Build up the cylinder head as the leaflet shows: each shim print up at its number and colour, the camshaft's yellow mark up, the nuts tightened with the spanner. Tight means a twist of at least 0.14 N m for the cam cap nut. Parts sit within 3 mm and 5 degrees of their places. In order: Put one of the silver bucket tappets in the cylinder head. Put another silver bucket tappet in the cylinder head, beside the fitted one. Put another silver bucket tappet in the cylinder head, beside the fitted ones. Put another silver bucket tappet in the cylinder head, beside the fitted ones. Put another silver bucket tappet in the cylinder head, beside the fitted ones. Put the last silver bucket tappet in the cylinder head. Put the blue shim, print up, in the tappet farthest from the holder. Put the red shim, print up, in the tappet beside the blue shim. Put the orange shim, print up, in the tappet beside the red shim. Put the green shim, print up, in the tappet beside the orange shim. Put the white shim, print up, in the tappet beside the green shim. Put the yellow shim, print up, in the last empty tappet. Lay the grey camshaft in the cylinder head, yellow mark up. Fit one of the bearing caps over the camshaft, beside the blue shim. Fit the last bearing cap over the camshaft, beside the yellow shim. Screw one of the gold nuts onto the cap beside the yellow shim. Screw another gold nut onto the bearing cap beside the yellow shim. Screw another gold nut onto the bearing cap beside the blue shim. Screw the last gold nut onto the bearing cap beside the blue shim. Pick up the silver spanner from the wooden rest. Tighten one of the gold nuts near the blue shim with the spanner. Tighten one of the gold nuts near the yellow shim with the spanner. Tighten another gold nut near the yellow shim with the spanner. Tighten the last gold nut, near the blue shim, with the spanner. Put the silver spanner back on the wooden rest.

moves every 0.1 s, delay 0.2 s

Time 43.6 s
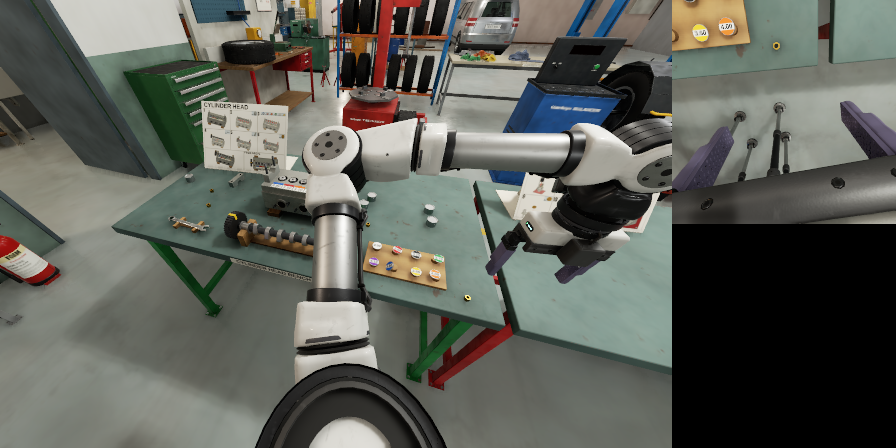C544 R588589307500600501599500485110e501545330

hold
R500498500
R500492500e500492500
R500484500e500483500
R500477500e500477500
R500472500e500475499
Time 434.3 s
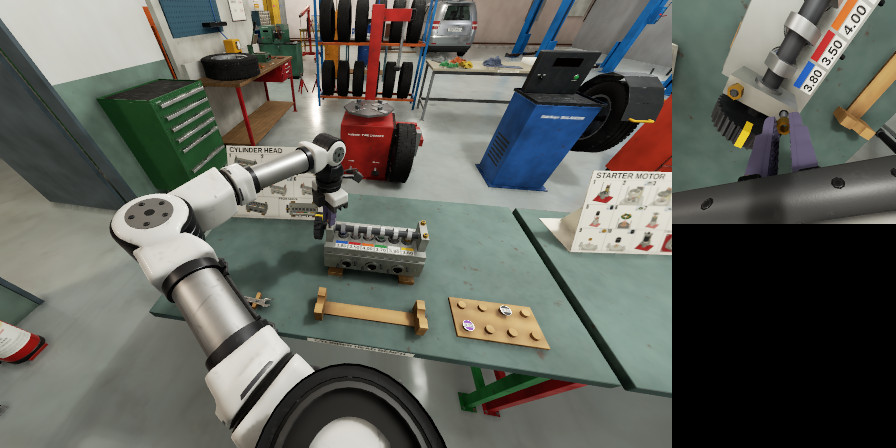C544 R497620375499600500558501419012e438559306

R500506500
R500505500
hold
hold
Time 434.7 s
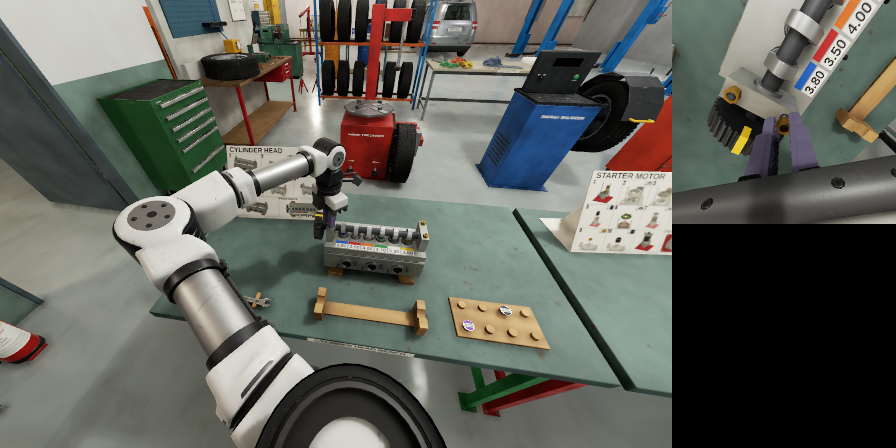C544 R497623375499600500558501418012e438561306

R500501500500524500500
R500501500500548500500
R500501499500559500500
R500501499501560500500
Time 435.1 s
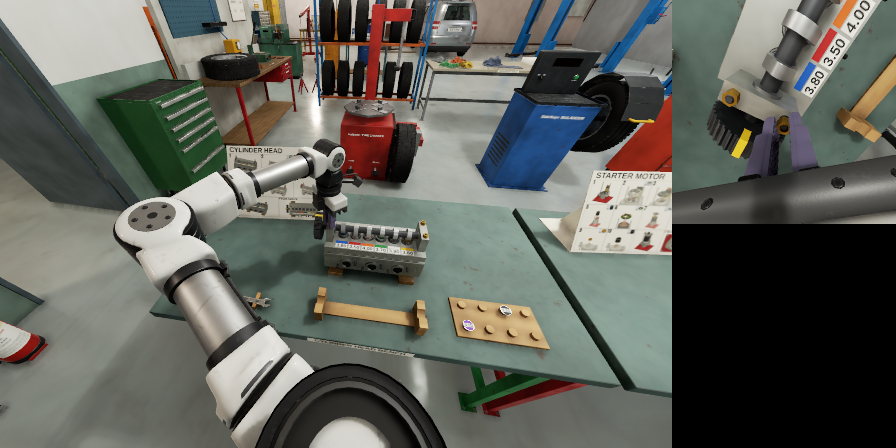C544 R497623375499600500548501412012e438561306

R500501499500560499500
R500501499500560499500
R500501500500560500500
R500501500500561500500e498511500
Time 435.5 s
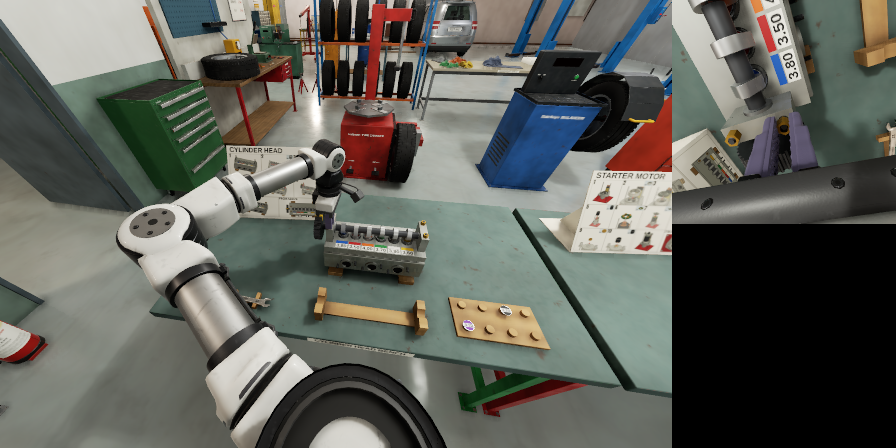C544 R497623375500600501456501410012e437565306

R500501500500560499500
R500501499500560499500
R500501499500560499500
R500501500500560499500
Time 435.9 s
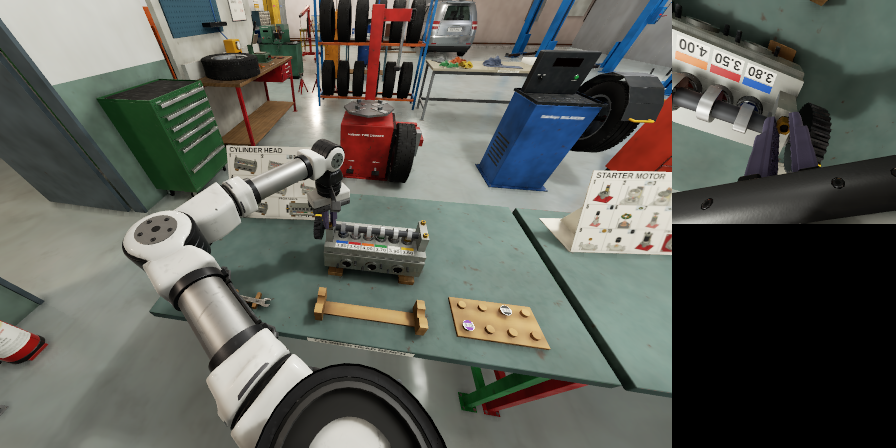C544 R497623375500600501406500465012e437568306

R500501500500560499500
R500501500500560499500
R500501500500560499500
R500501500500560499500
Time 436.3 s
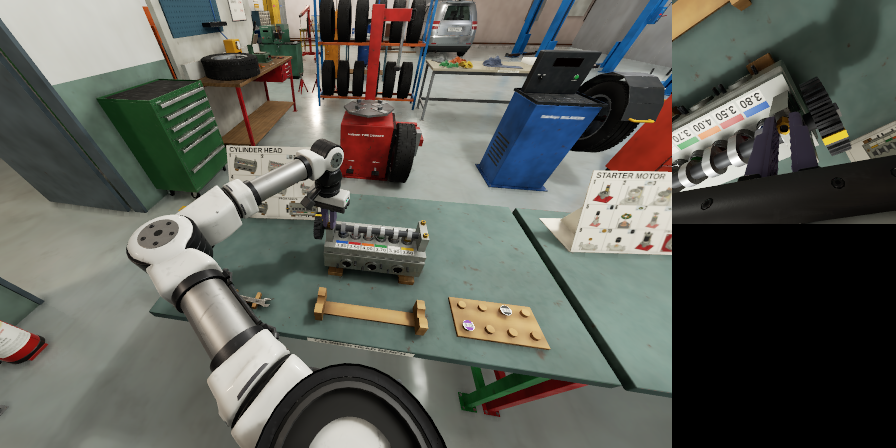C544 R497623375501600500419500558012e437571307

R500501500500560499500
R500501500500560499500
R500500500500560499500
R500500500500560500500
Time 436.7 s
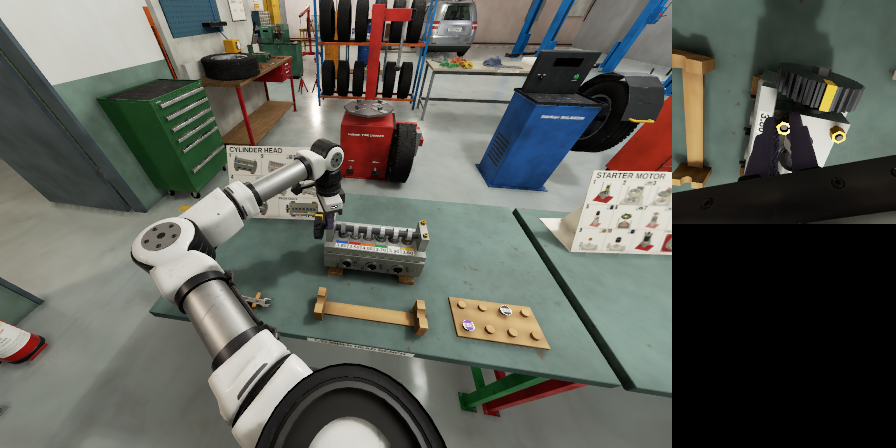C544 R497623375500600500481501598012e437572307

R500500500500560500500
R500500500500560500500
R500500500500560499500
R500500500500560499500
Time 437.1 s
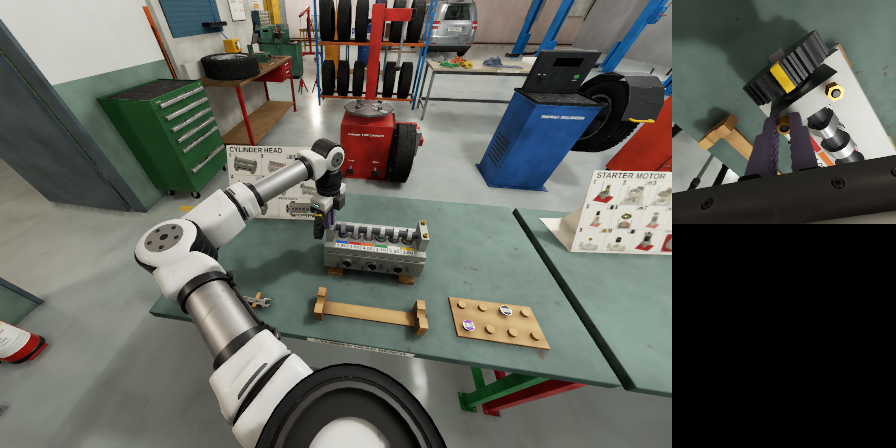C544 R497623375500600499570501571012e437573308

R500500500500560500500
R500500500500560500500
R500500500500559500500
R500500499500555500500
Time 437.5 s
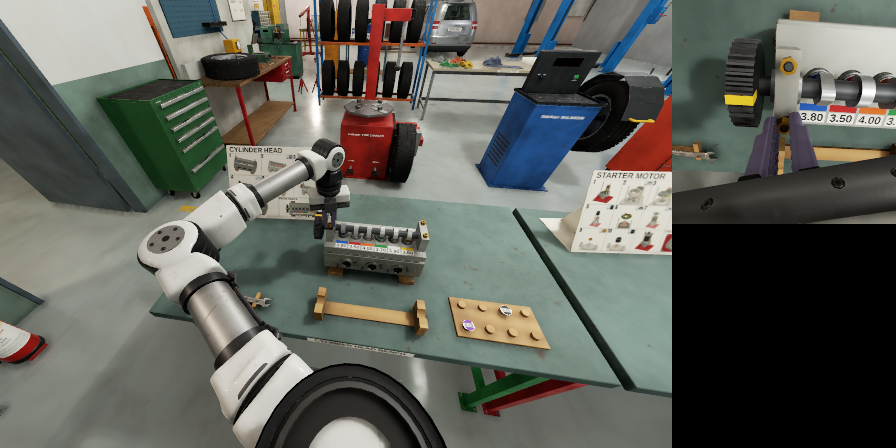C544 R497623375499600500600501493012e437574308

R500501498500535500500
Re499498499
hold
hold
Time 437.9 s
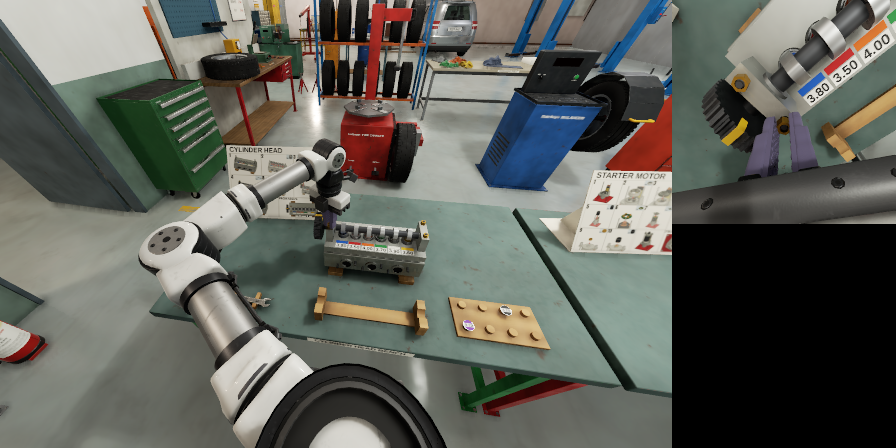C544 R497623375499600500577501436012e437575308

R500500498500500500510
R500500498500500500509
hold
hold
R500500501500496500500
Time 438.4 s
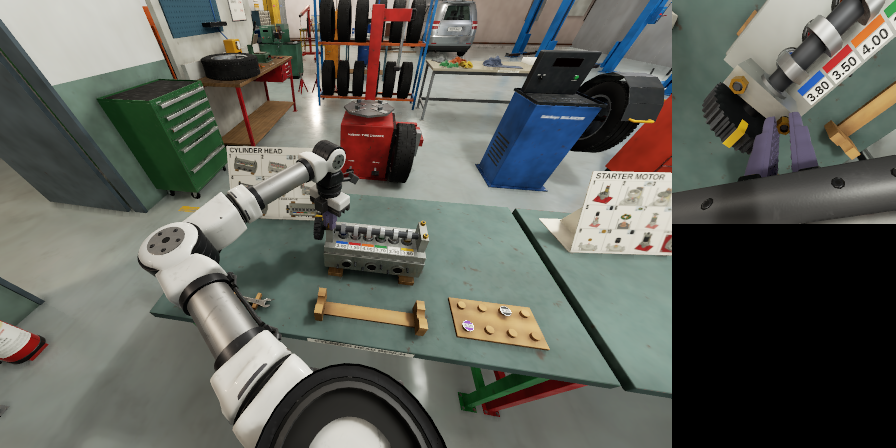C544 R497624375499600500576501435017e437575307

R500500502500477500500
R500500501500455500500
R500500500500442500500
R500500500500440500500
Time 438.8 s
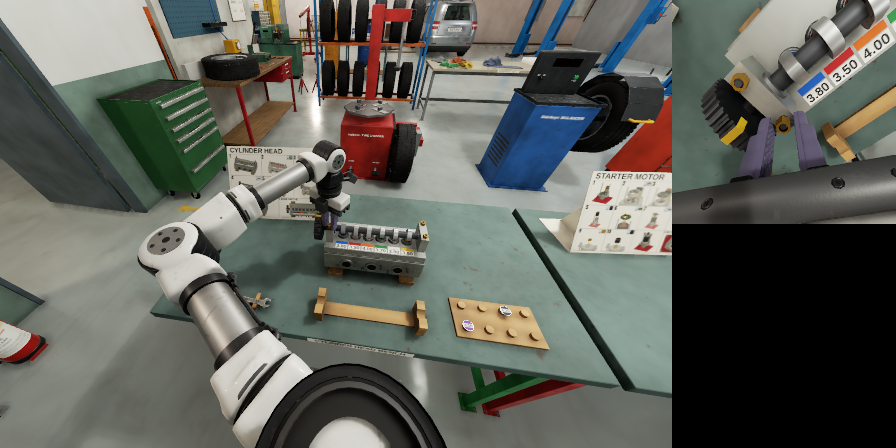C544 R497624375499600500584501445021e437575308

R500500500499440500500
R500500500499440500500
R500500500500440500500
R500500500500440500500
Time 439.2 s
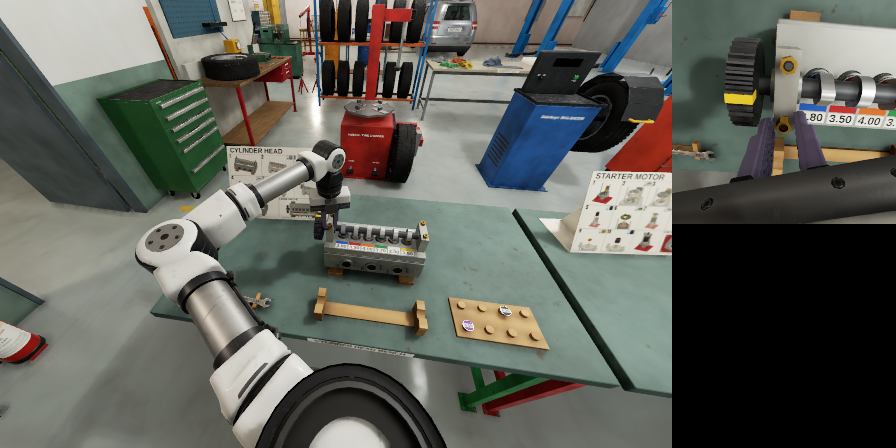C544 R497624375500600499593501536021e437572308

R500499500500440500500
R500499500500440500500
R500500500499440500500
R500500500499440500500e500497499
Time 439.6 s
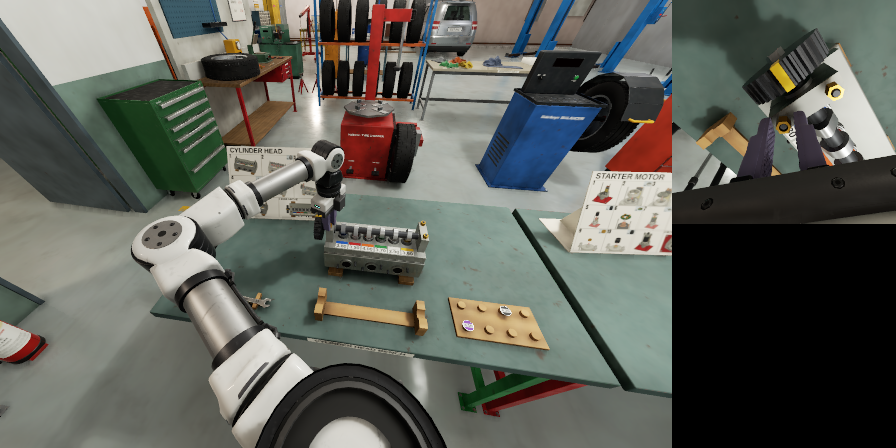C544 R497624375500600499543501590021e437571307

R500500500500440501500
R500500500500440501500
R500499500500440500500
R500500500500440500500
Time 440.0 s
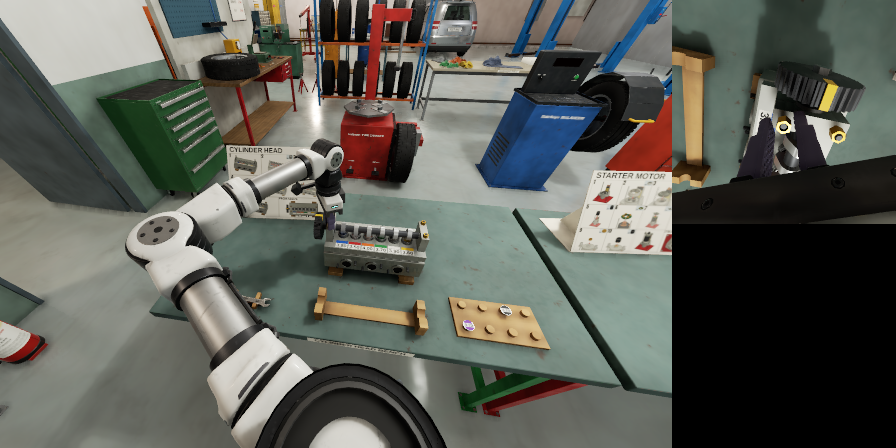C544 R497623375501600499459501591021e437568307

R500500500500440500500e500495499
R501500500500440500500
R500500500500440500500
R500500500499440500500
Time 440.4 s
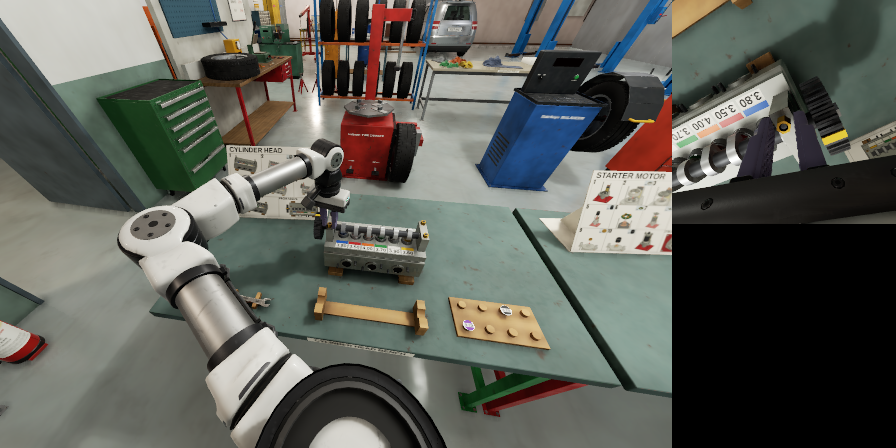C544 R497623375501600500404501528021e437565306

R500499500499440500500
R500500501500440501500
R500500500500440501500e502490499
R500500500500440500500
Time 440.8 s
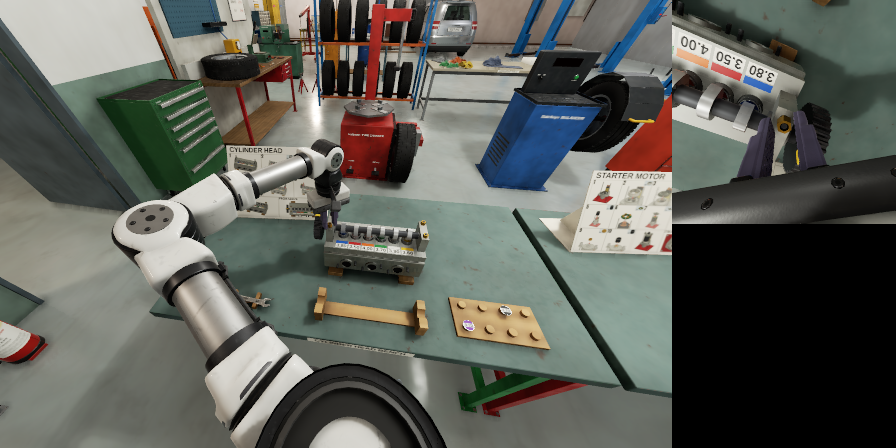C544 R497623375501600501416501445021e437561306

R499500500500440500500
R499499500500440500500
R500499500499440500500e504490500
R500500500499444500500
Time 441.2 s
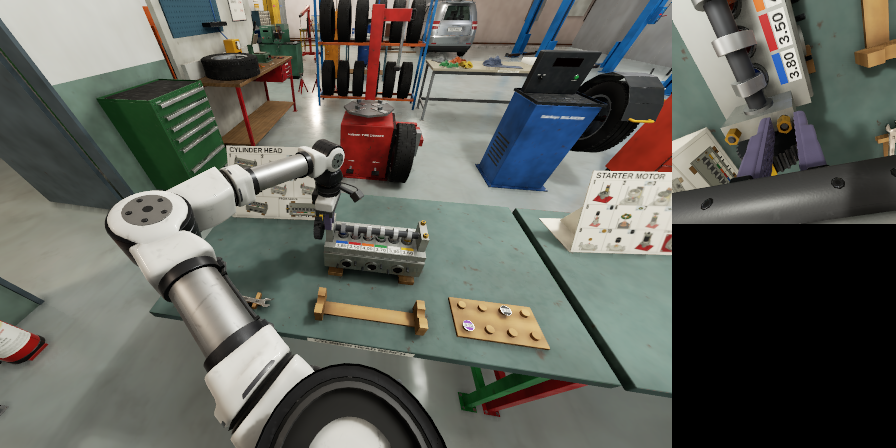C544 R497623375500600501498501400021e439555305

R500500500500464500500
R500500500500486501500
hold
R500500500500500500500
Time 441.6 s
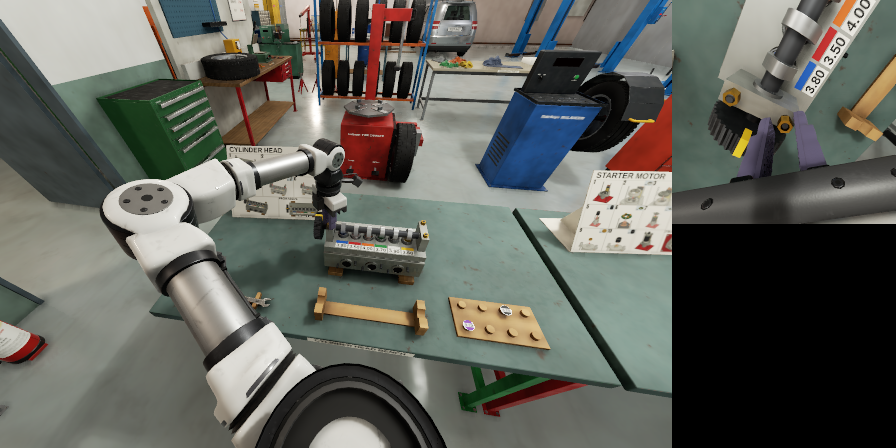C544 R497623375499600501559501419021e440552305

R500500500500500499479
hold
R500500500500500500500
hold
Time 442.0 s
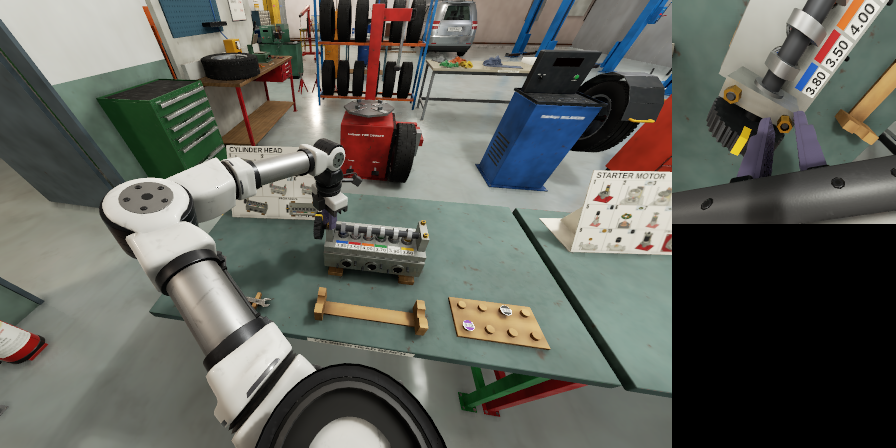C544 R497623375499600500559501419021e440552305

R500500500500504500500
R500500500500524500500
R500500501500546500500
R500500501501557500500
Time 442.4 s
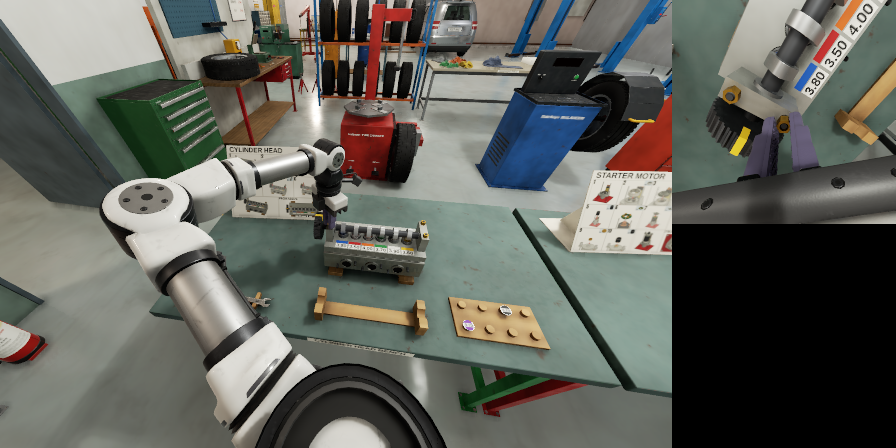C544 R497623375499600500555500416013e440553305

R500500501501559500500
R500500501501560500500
R500500501500560499500
R500500501500560499500
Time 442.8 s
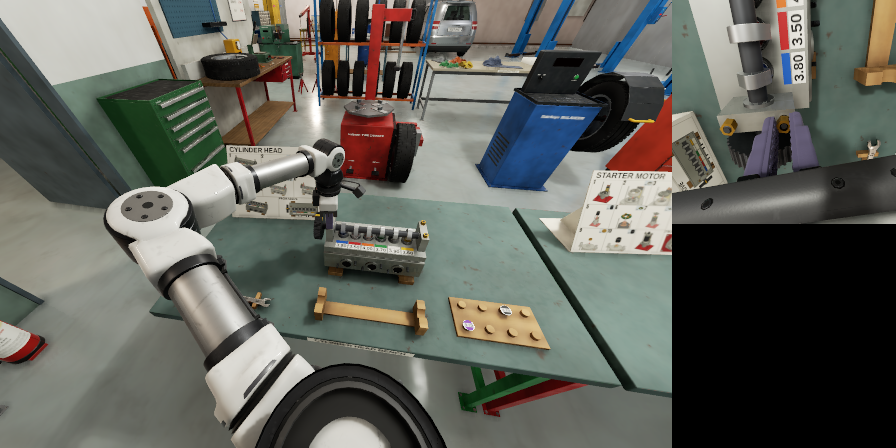C544 R497623375499600501477500403013e438558305

R501500500501560499500
R501500500501560499500
R501500500500560500500
R501500500500560500500
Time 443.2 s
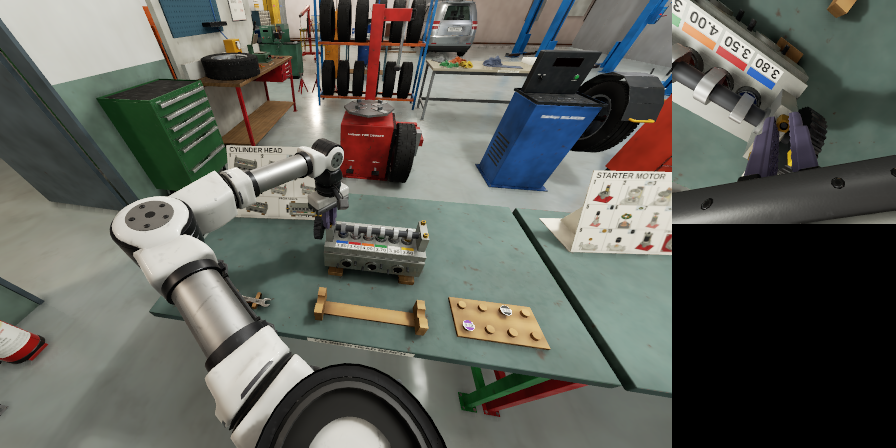C544 R497623375500600501411501454012e437562306

R501500499500560499500
R500500499500560499500
R500500499500560499500
R500500499500560499500
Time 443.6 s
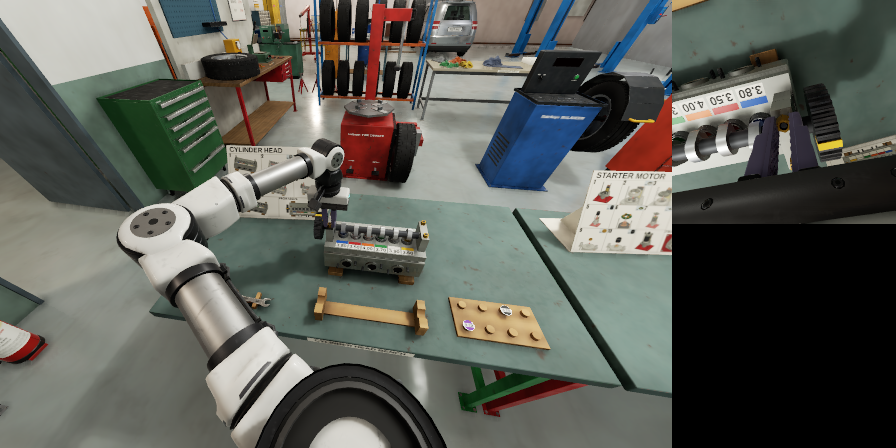C544 R497623375500600500404500528012e437564306

R500500499500559500500
R500500500500559500500
R500500500500560500500
R500500500500560499500
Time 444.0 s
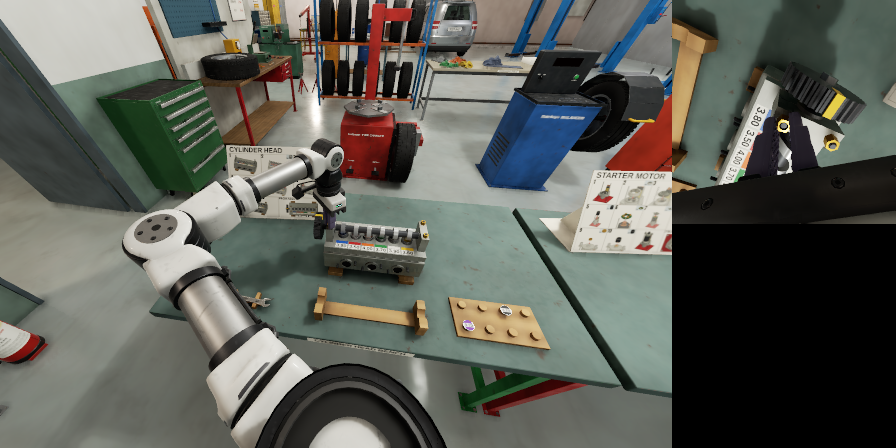C544 R497623375501600500458500591012e437567306

R500500500500560499500
R500500500500560500500
R500501500500560500500
R500501500500560500500
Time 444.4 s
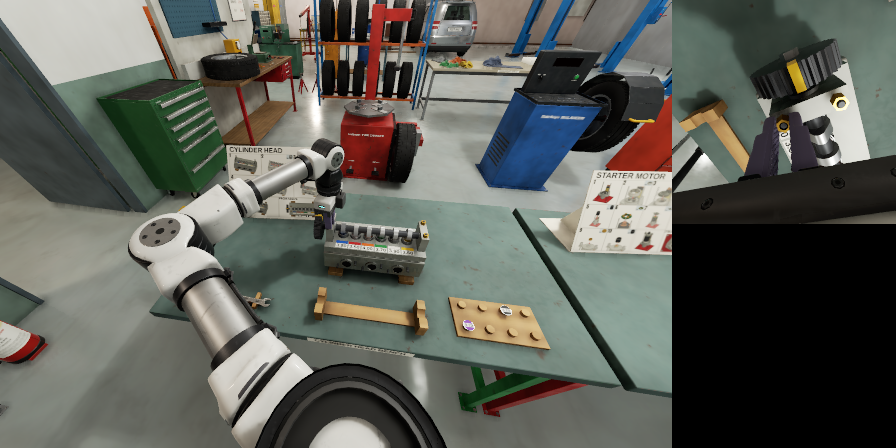C544 R497623375500600499551501586012e437570307

R500501501500560499500
R500501501500560499500
R500501501501559499500
R500501501501559500500
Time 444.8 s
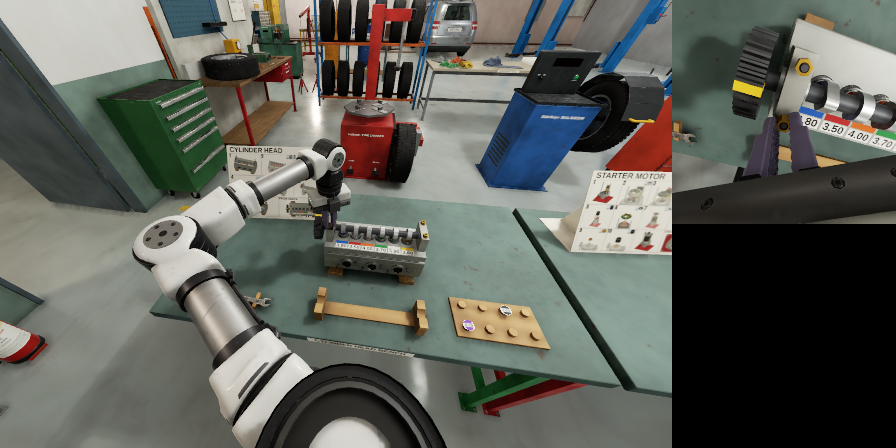C544 R497623375499600499599501517012e437572308

R500501501501556500500
R500501501500536500500
R501501501500514500500
hold
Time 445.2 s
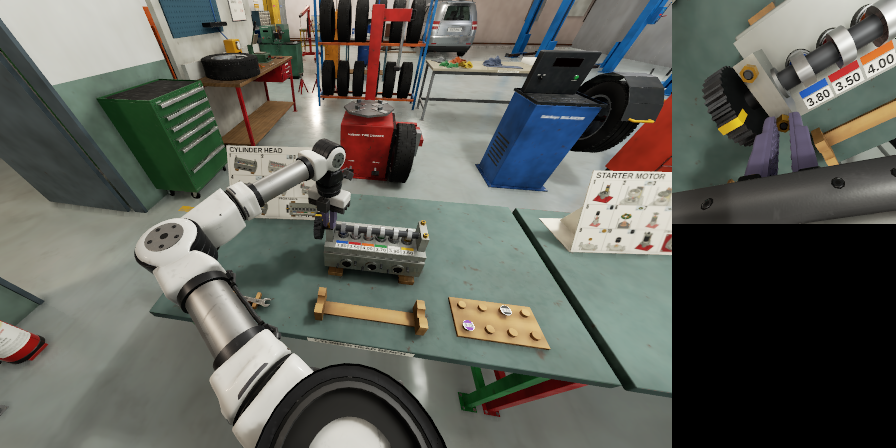C544 R497623375499600500580501441012e437573308

hold
R501500501500500499510
R501500501501500499509
hold
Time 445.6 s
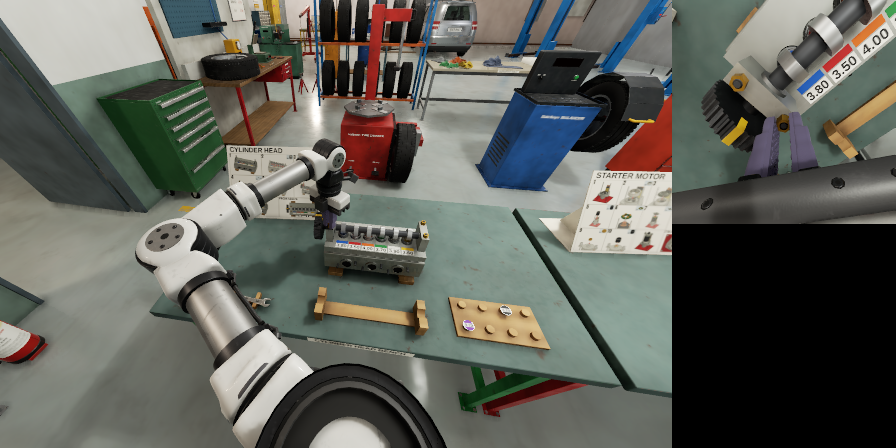C544 R497623375499600500577501436012e437573308

hold
R501500501500499500500
hold
R500500500500496500500
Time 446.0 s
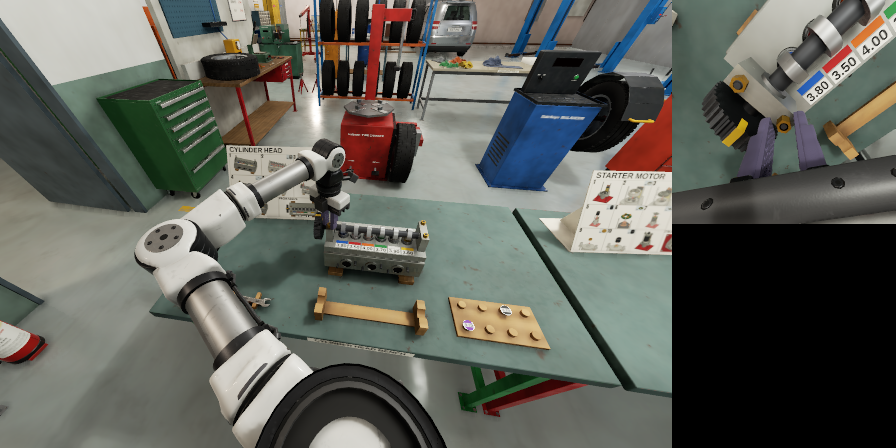C544 R497623375499600500577501436021e437573307

R500500500500476500500e499503499
R500501499500454500500
R500501500500442500500
R500500500500440500500
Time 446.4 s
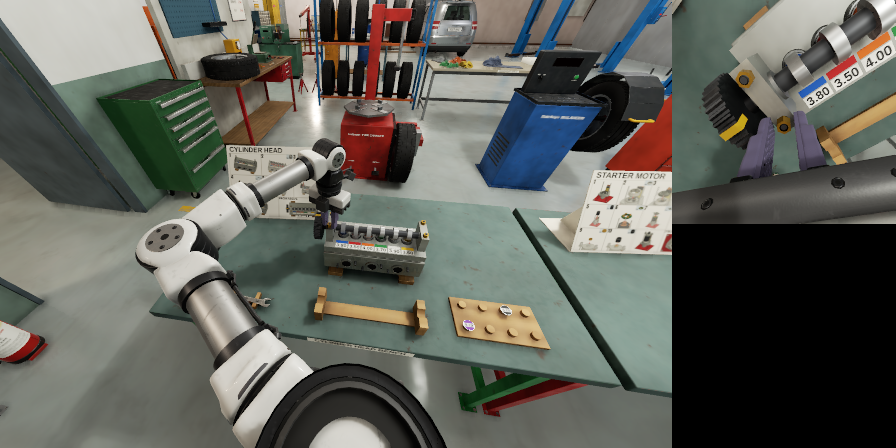C544 R497623375499600500589501455021e437573308

R500499500499440500500
R499500500499440501500
R500500500500440501500e500498500
R500500500500441500500
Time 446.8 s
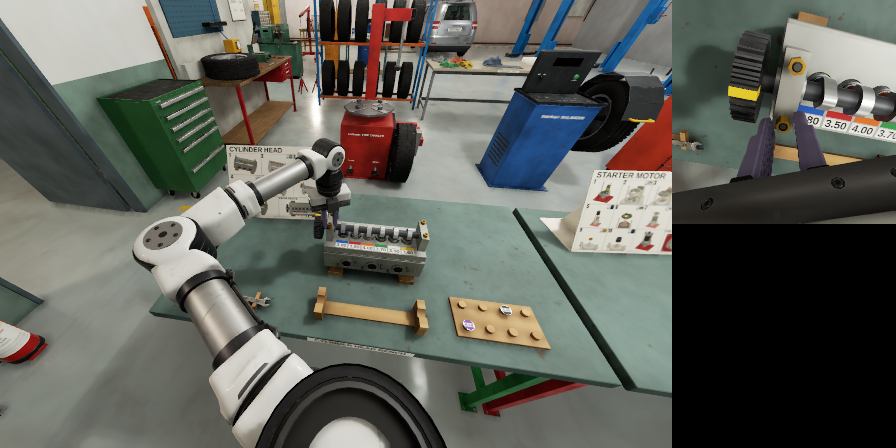C544 R497623375500600499592501538021e437572307

R500500500500441500500
R500500500500440500500
R501500500500440500500
R500500500500440500500
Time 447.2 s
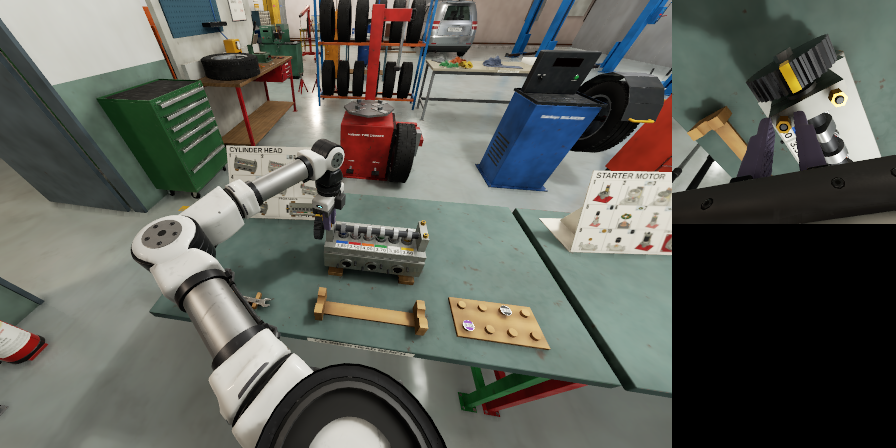C544 R497623375500600499521501598021e437570307

R500500500500440500500
R500500500499440500500
R500500500499440500500e500495499
R500500500500440501500
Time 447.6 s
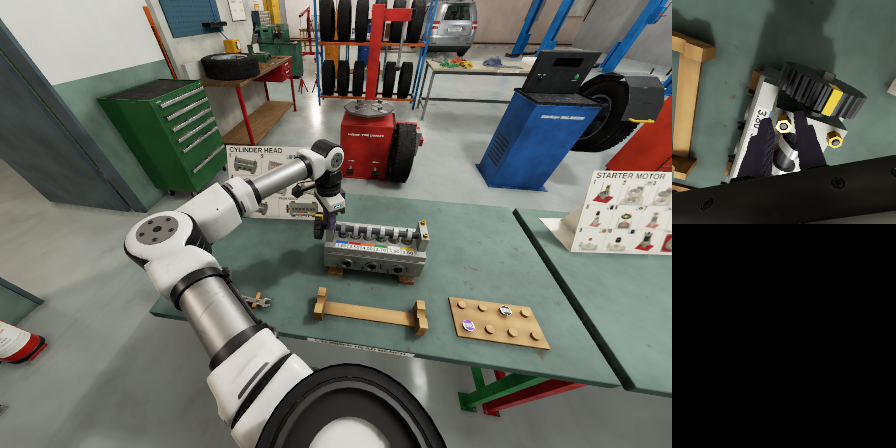C544 R497623375501600500439501579021e437567306

R500500500500440501500
R500499500500440500500
R500500500500440500500e500495499
R500500500500441500500
